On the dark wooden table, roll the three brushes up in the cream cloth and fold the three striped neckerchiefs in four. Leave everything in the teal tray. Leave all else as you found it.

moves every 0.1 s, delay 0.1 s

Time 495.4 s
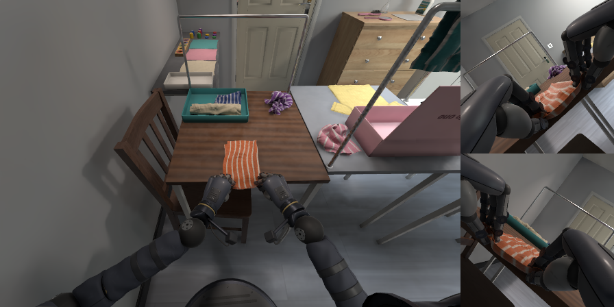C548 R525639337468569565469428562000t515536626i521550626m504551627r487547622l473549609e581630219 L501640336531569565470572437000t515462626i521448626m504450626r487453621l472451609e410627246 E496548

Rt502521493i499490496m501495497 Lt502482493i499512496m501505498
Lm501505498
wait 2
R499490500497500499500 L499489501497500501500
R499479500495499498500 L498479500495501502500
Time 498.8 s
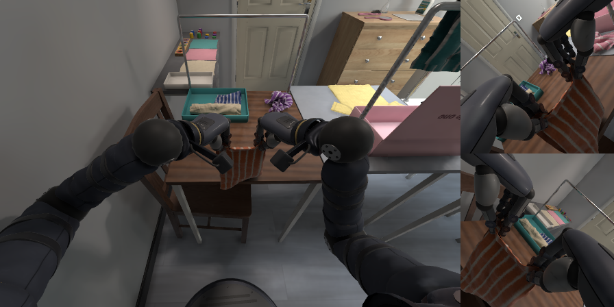C548 R520586334482593531453464580000t515538626i523551626m504552627r487547622l473549609e572620283 L496586333518593531454536419000t516462625i523450626m504451626r487454621l472451609e408594293 E496548

hold
R500493500501500500500 L499492499
R500486499e505489514 L499485499501500499500
R499482499501500501500e512483517 L499482499502500499500
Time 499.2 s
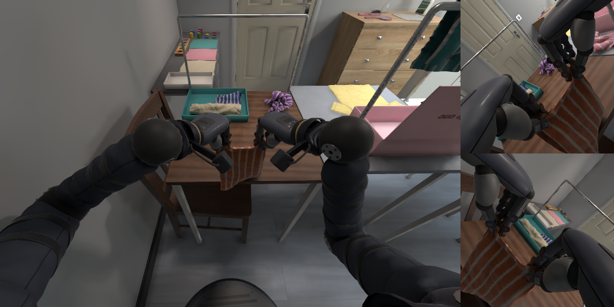C548 R520585334482593531453464580000t515538626i523551626m504552627r487547622l473549609e572620284 L496585333518593531454536419000t516462625i523450626m504451626r487454621l472451609e408593293 E496548

R500482500501500501500e515481517 L499483500
R500483499502500501500e516481516 L499483500501500499500
R500485499e515482515 L499484499502500499500
R500490500e509488509 L500490499
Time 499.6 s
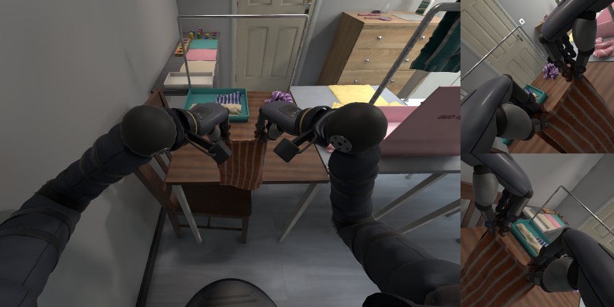C548 R519577333481592533453462580000t515538626i523551626m504552627r487547622l473549609e577612292 L495577333519592533455538419000t516462625i523450626m504451626r487454621l472451609e409590296 E496548

R500496500
hold
hold
hold
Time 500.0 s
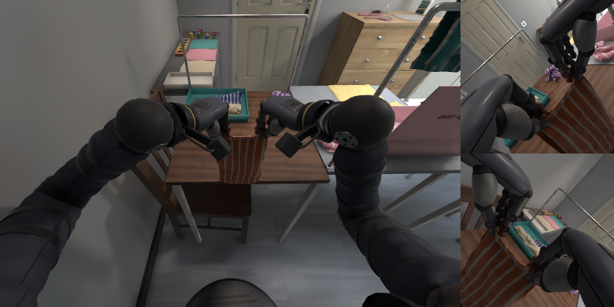C548 R519575333480592534453461579000t515538626i523551626m504552627r487547622l473549609e580609294 L495575332519592534455539420000t516462625i523450626m504451626r487454621l472451609e410588297 E496548

hold
hold
hold
hold
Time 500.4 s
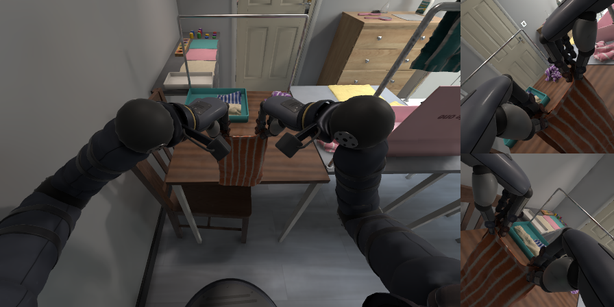C548 R519575333480592534453461579000t515538626i523551626m504552627r487547622l473549609e580609294 L495575332519592534455539420000t516462625i523450626m504451626r487454621l472451609e410588297 E496548

hold
hold
hold
hold
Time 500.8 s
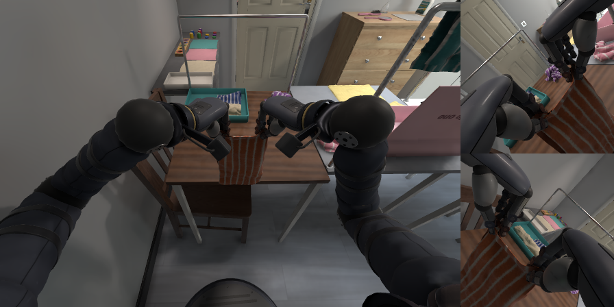C548 R519575333480592534453461579000t515538626i523551626m504552627r487547622l473549609e580609294 L495575332519592534455539420000t516462625i523450626m504451626r487454621l472451609e410588297 E496548

hold
hold
hold
hold
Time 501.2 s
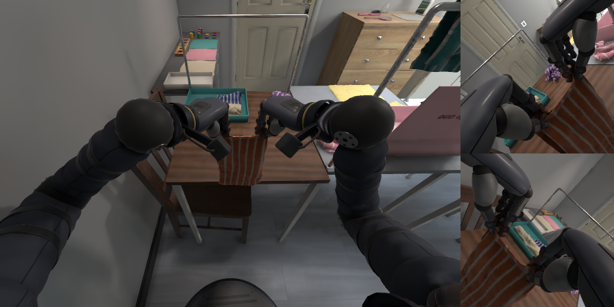C548 R519575333480592534453461579000t515538626i523551626m504552627r487547622l473549609e580609294 L495575332519592534455539420000t516462625i523450626m504451626r487454621l472451609e410588297 E496548

hold
hold
hold
hold
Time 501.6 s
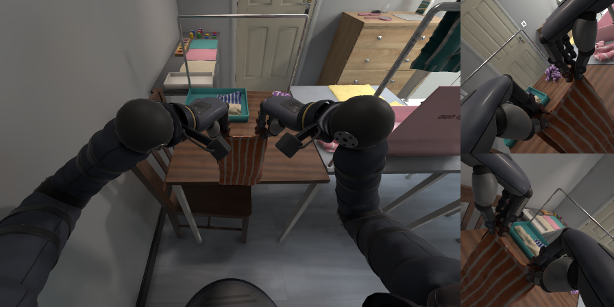C548 R519575333480592534453461579000t515538626i523551626m504552627r487547622l473549609e580609294 L495575332519592534455539420000t516462625i523450626m504451626r487454621l472451609e410588297 E496548

hold
hold
hold
R500509500 L499509500
R500519500 L499519500
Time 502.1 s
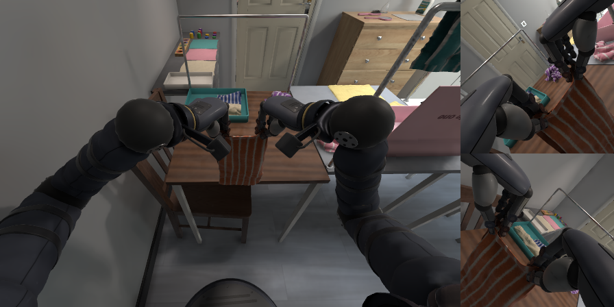C548 R519575333480592534453461579000t515538626i523551626m504552627r487547622l473549609e580609294 L495575332519592534455540420000t516462625i523450626m504451626r487454621l472451609e410588297 E496548

R500523500 L500523500
R500522500 L500522500
R500523500 L500523500
R500522501 L500522501
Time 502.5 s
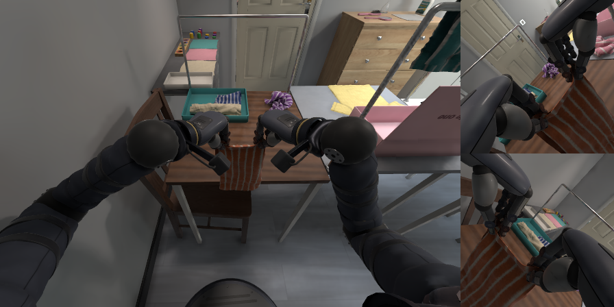C548 R519585333480592534453461579000t515538626i523551626m504552627r487547622l473549609e582615286 L495585333519592534455539420000t516462625i523450626m504451626r487454621l472451609e407594292 E496548

R500517505 L500517505
R500511510 L500511510
R501509513 L500509513
R501508514 L500508513
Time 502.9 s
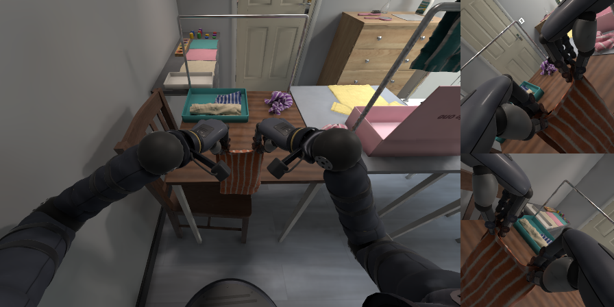C548 R519591336480592534453461579000t515538626i523551626m504552627r487547622l473549609e585619279 L495592336519592534455539420000t516462625i523450626m504451626r487454621l472451609e406598289 E496548

R500506514 L500506514
R500504514501500501500 L499504515
R500503515502500501500 L499503515501500499500
R501504516 L500504515
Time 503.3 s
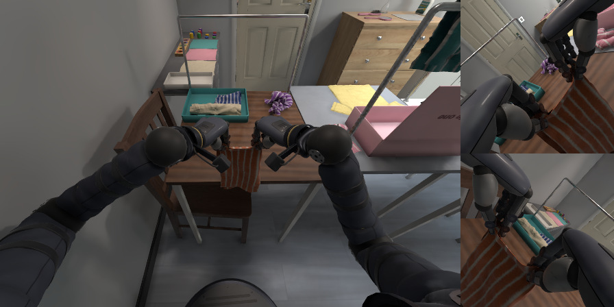C548 R519594343479592534453460579000t515538626i523551626m504552627r487547622l473549609e585619278 L495594342519592534455539420000t516462625i523450626m504451626r487454621l472451609e406598288 E496548

R500504516501500500500 L500504515501500499500
R500503515501500501500 L500503516e499498501
R500503515 L500503516502500500500e499497502
R501504515501500501500 L500504515
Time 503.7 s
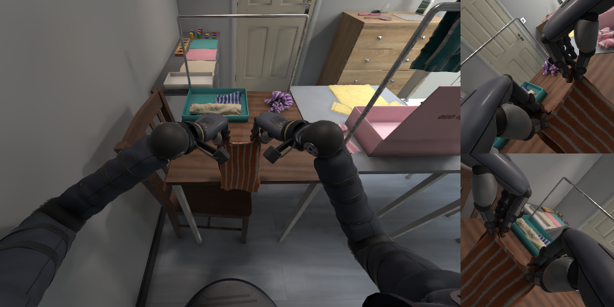C548 R519596349479591535454459578000t515538626i523551626m504552627r487547622l473549609e585619279 L495596349521591535455541421000t516462625i523450626m504451626r487454621l472451609e406599288 E496548

R500507514502500501500 L500508513501499499500
R500511513502501501500 L500510512501499499500
R500513512 L499512512502499499500
R500512511501501500500 L499512512
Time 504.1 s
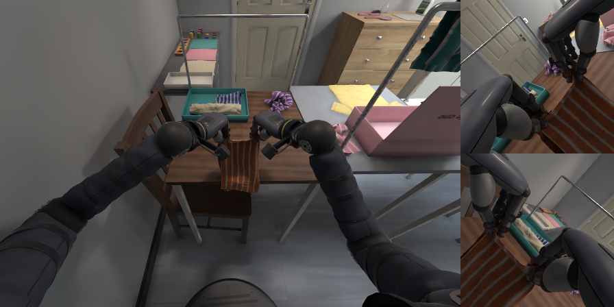C548 R520599355478590537454457578000t515538626i523551626m504552627r487547622l473549609e584620278 L495599354521590537456543421000t516462625i523450626m504451626r487454621l472451609e406599288 E496548

R500512511502501501500 L500513512501499499500
R501513512 L500512512502499499500
R501512512501501501500 L500512511
R500512512501501500500 L500513511501499500500
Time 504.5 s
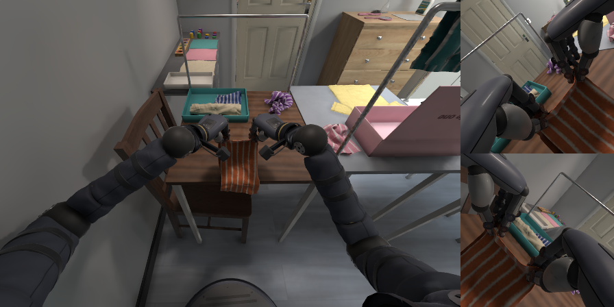C548 R520605361478589539456455578000t515538626i523551626m504552627r487547622l473549609e584621276 L495605360521589540458545421000t516462625i523450626m504451626r487454621l472451609e407602287 E496548

R500512511502501500500 L500512512501499499500
R501512510502501501500 L500512511502499499500
R501513504503502502500 L499513504503498499500
R500513498504502502500 L500514497504498498500
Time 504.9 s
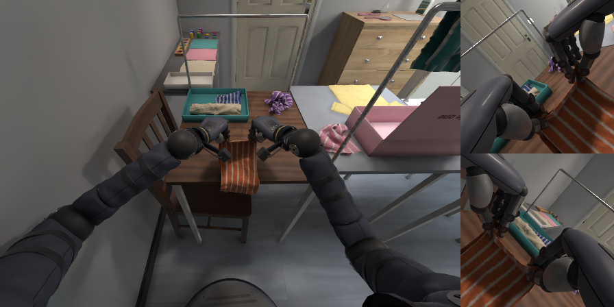C548 R520610365477588542458453577000t515538626i523551626m504552627r487547622l473549609e583622275 L495610365522588542459547422000t516462625i523450626m504451626r487454621l472451609e409604286 E496548

R500513494504501502500 L499513494504499498500
R500513494504501502500 L499513494504499498500
R501514495504502502500 L499513495504498498500
R501513494504502502500 L500513494504498498500
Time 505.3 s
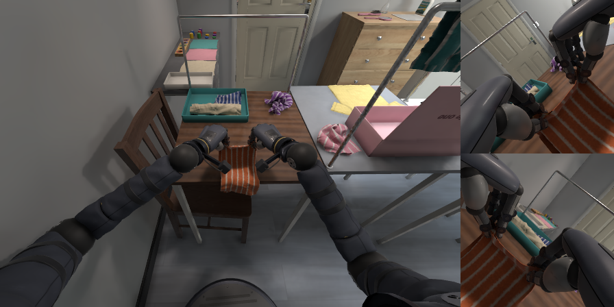C548 R520616364476585547461447575000t515538626i523551626m504552627r487547622l473549609e583626267 L495616363523585548463553424000t516462625i523450626m504451626r487454621l472451609e409609280 E496548

R500511491504501502500 L500511491504499498500
R500510488504500502500 L500510488504500498500
R500510487504500502500 L499510487504500498500e496509484
R501510487504500502500 L499510487504500498500
